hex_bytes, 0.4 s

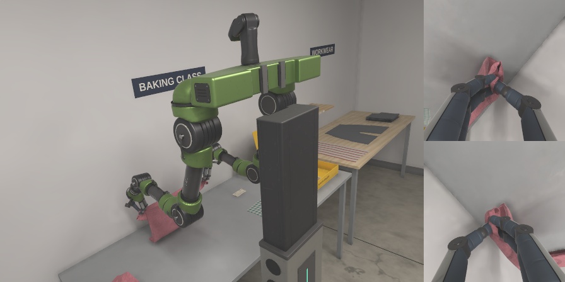R -126 788 1605, -25 97 3, 30 11 -95, 0, tips 0 -7 146, 12 1 147, -12 5 148. L -463 789 1297, -1 97 26, -92 -11 38, 0, tips 0 7 145, 12 -6 147, -12 -5 147. Base. Camera 1040, -3 32 95, 99 10 0

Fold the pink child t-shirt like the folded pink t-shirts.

8968FA8D17C2820809FFF80080080080080080080080080089C7088CE84081B7F5FFF800800800800800800800800800800800800
